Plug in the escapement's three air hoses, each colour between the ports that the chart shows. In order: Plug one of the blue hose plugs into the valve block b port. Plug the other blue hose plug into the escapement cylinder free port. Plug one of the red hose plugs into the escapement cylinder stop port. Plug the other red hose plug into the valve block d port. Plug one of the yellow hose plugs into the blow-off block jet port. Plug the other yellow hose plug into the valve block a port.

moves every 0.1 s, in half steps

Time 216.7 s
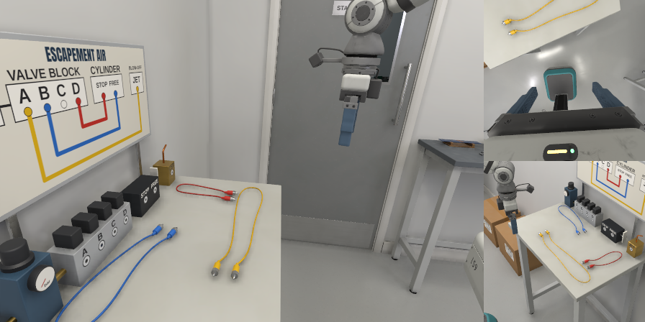C521 R556539393499600500542500591110e621437342

hold
B502500500
B509500501
B518500502
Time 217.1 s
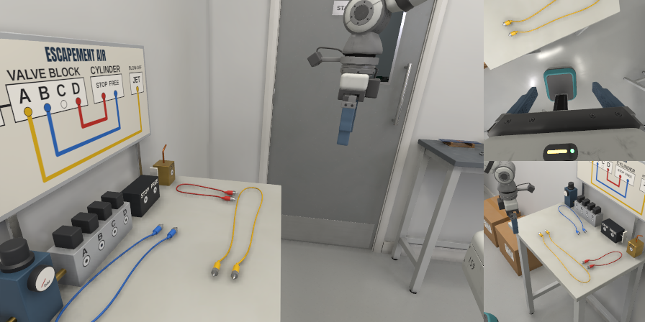C521 R554538394499600501542500591110e620437342

B527500504
B534500506
B541501509
B546501511
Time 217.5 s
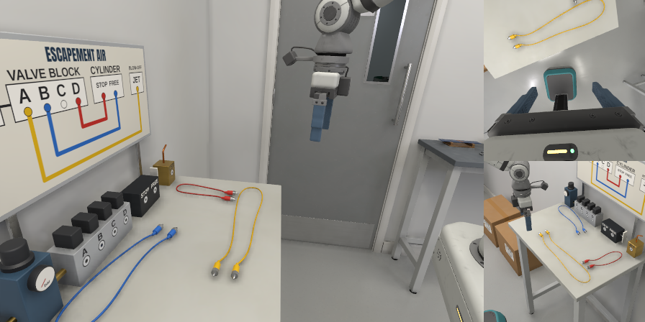C521 R541538399499600500541500591110e608437348

B550501511
B552501511
B552501511
B550501510
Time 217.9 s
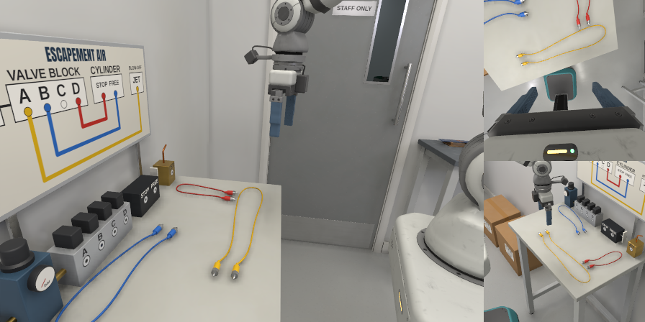C521 R520539406499600500539500592110e589437355

B546501509
B540502508
B533502506
B525502501
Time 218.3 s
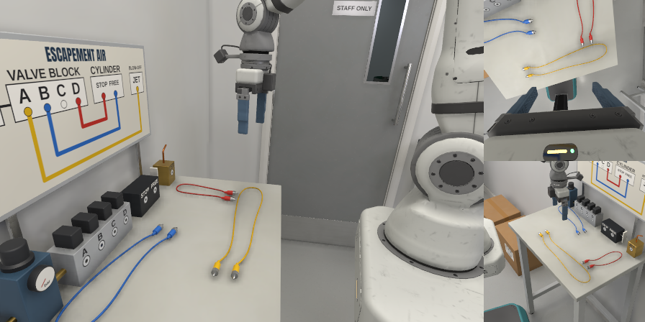C521 R504539409499600500537500593110e574437361

B516502498
hold
hold
hold
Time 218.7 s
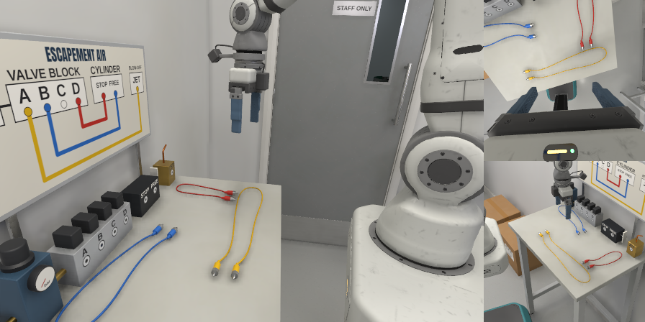C521 R502539410499600500537500593110e570437363

hold
R497502499500502500460 B500500500
R486510496500512500460
R470522491500524500460
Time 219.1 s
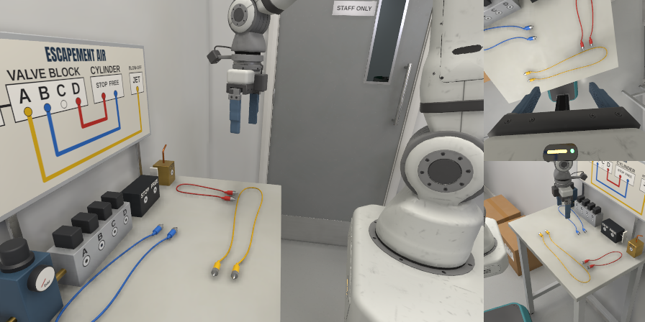C521 R500540410499600500542500591093e569438363

R446542484500542500460
R428556478502558499460
R417564475503568501460
R415568474501570502460
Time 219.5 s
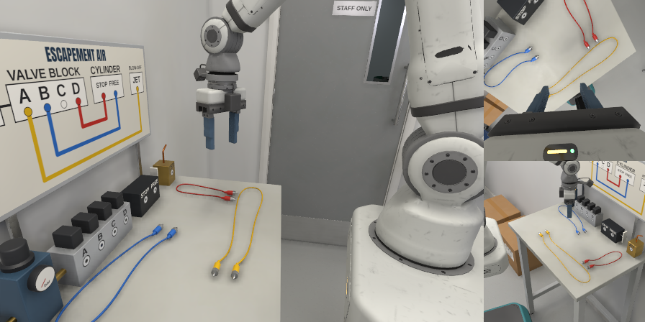C521 R486551406500600501574499567057e556441368

R415568474501570502500
R415568474501570502500
R412570473503570501500
R414572472501572502500
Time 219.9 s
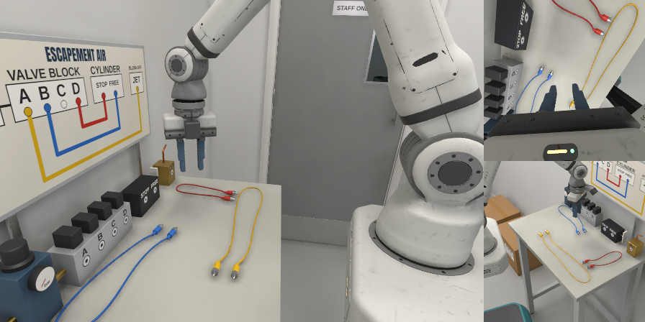C521 R468565400501600502597499524031e538448372

R415580474500572500500
R418584477501568502500
R427586479501560502500
R442580482501550502500
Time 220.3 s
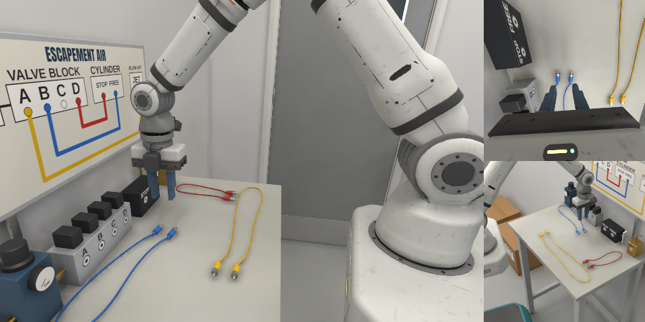C521 R453582395501600502598499480031e520460374

R461562487500534500500
R476540493500520500500
R489518497501510502500
R497506499
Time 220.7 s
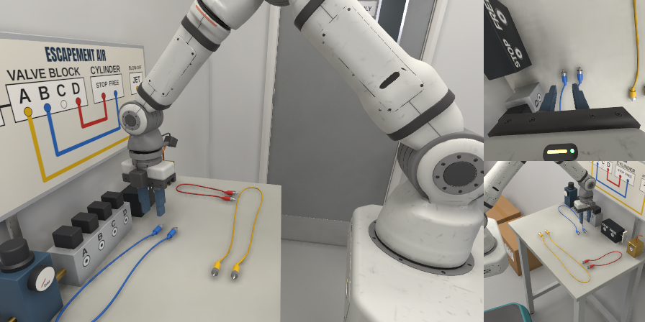C521 R448590394502600502594499467031e512467374

hold
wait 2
R503508501
R503520501498498501500
R503538501498496501500
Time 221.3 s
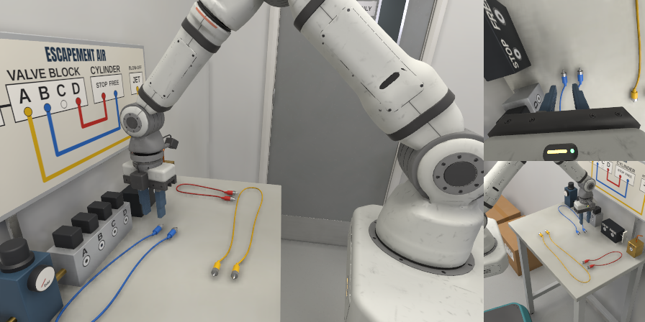C521 R448591394501600502594499467031e511468375

R504550503501496502500
R504554503501496502500
R503548501
R500534500
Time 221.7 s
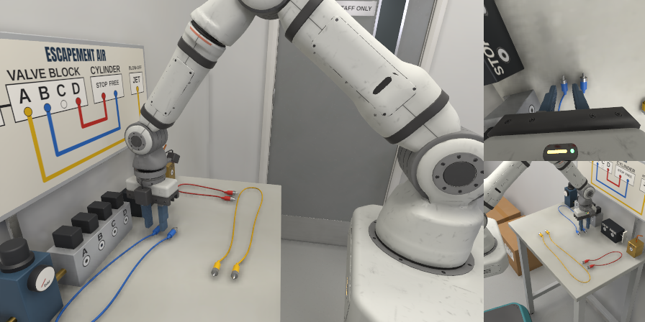C521 R449601395500600502595500470031e507473376

R500522500
hold
hold
hold
R500502500500500500470
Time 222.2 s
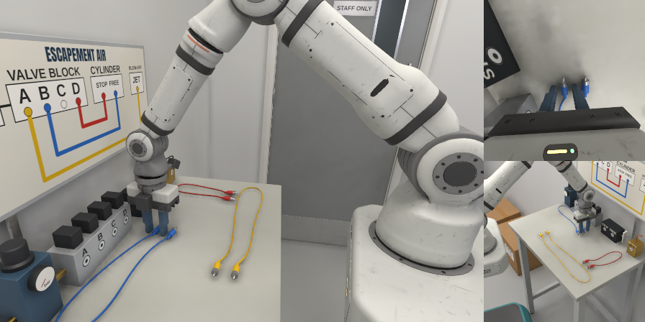C521 R449604395500600502595501470031e506475377

hold
hold
hold
hold
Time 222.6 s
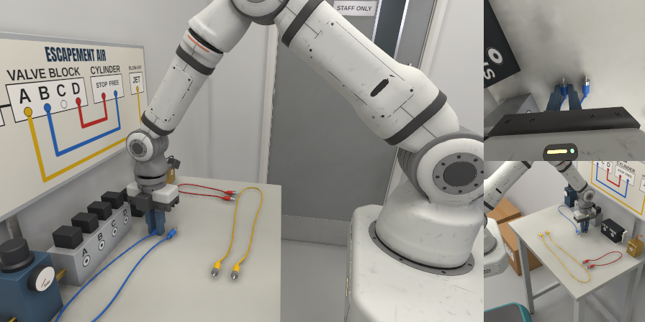C521 R449604395500600502595501470013e506475377

hold
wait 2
R502482499499496498500
R503462496499490498500
R498448485500470500500
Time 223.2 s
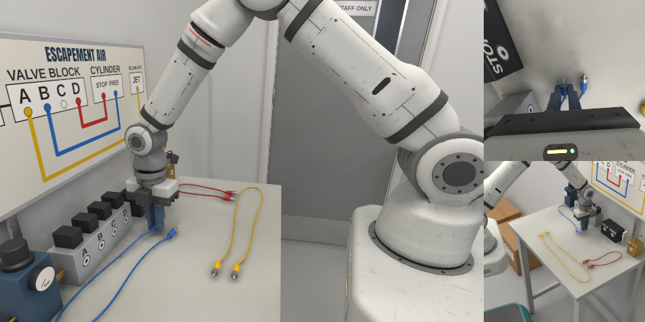C521 R449600394500600501597500474013e508473376

R498452471500448500500
R497466461500434500500
R498480460498430501500
R497490458497430499500
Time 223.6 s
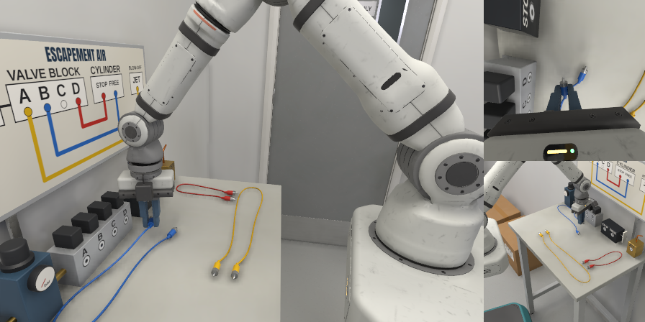C521 R448594387499600502599500513013e511468371

R497494458497430499500
R496498456499430498500
R497500458500430500500
R496500459498430501500
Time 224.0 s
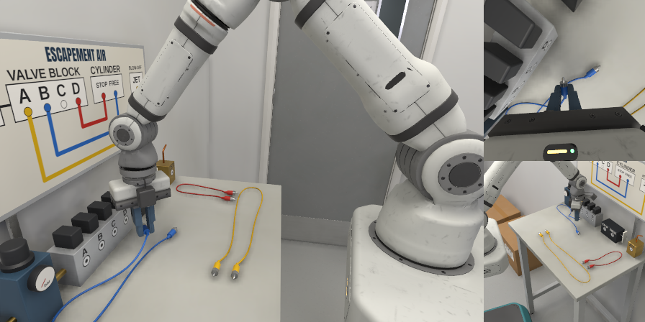C521 R448593378499600501577500563013e511467367

R492500461497430499500
R489502460499430498500
R484504463499432498500
R478508469498436501500
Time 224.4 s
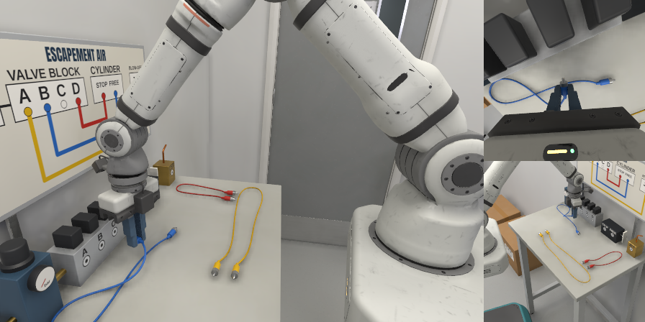C521 R446594371500600500544500590013e509468363

R470508475498444501500
R467510486500460500500
R469510497500476500500
R480506502
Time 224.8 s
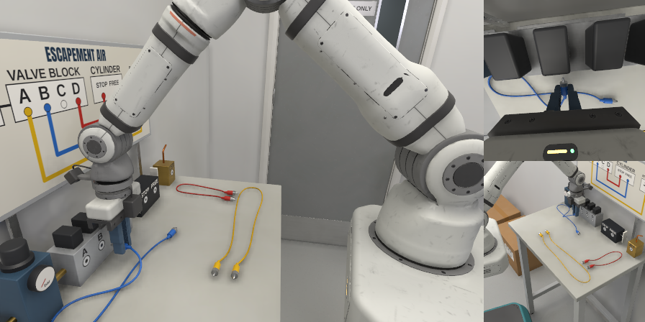C521 R439596368500600500515500599013e505472362

R492502502
R500498500500500500500
hold
R500500500
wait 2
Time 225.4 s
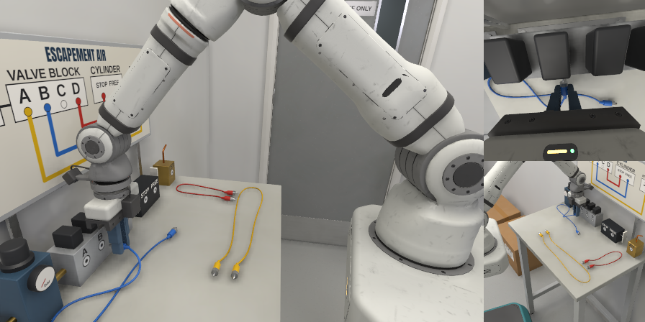C521 R438596368500600500515500599013e505473362

R490498499501498502500
R479498500502498503500
R477500499
R482500501499500503500
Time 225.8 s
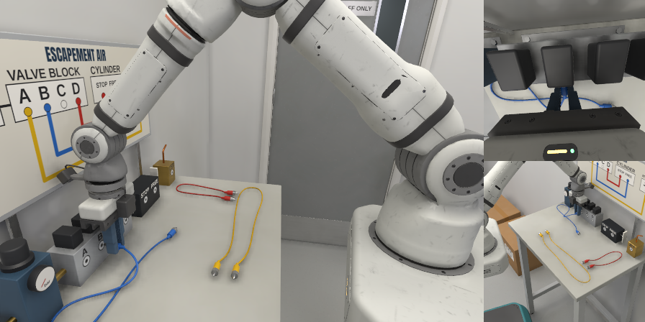C521 R435596368499600500514500599013e504474361

R488500502
R483498503500500504500
R477498504
R472498504501500506500
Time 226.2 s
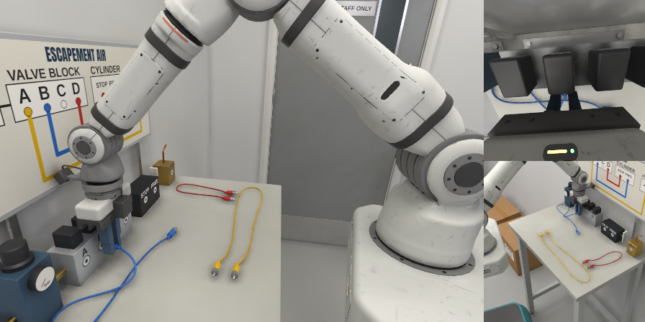C521 R434596368498600500514500599013e503475362

R468498504
R462498505500500509500
R458498507
R457498505501500511500
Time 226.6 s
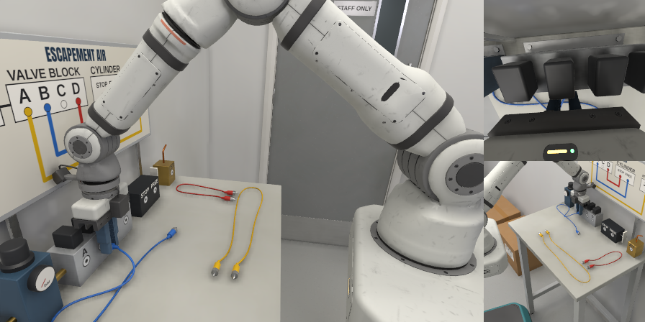C521 R433596368499600500514500599013e502477362

R464498506
R466498505
R475498505502500508500
R485498502501500506500
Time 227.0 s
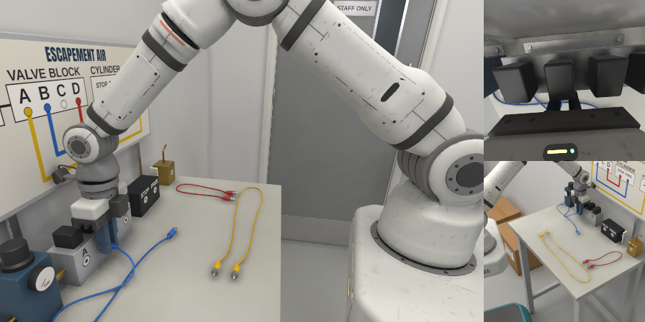C521 R432596368499600500514500599013e501477362

R494498501500500504500
R500498500
R503498501499500503500
hold
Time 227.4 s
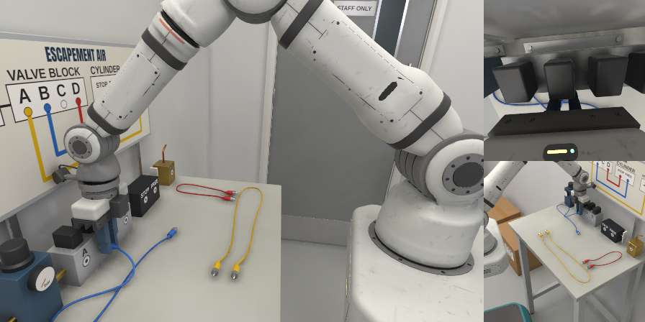C521 R432596368498600500514501599013e502476362

hold
R503498501500500500516
hold
R500498500
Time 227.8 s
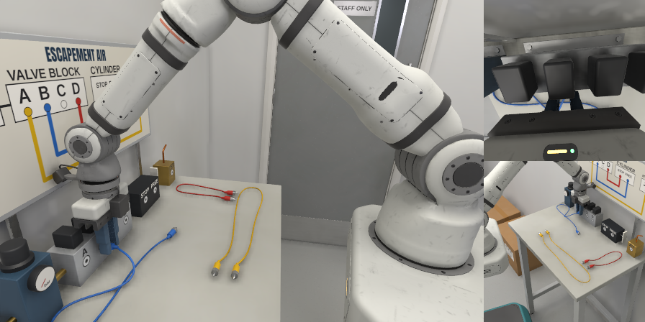C521 R433596368498600500514501599022e502476362

hold
hold
hold
hold
hold
